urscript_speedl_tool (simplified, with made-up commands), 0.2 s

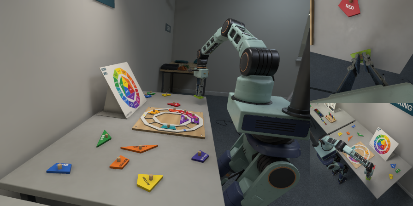R 336 343 1413, 0 100 1, -35 -1 94, 11. Base. Camera 427, 1 29 96, 100 -4 0

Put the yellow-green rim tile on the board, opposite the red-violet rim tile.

speedl(in_tool([0.168, -0.088, -0.071, -0.03, -0.04, 0.02]), a=5)
rq_move(255)
set_base([0.000, 0.000, 0.00])
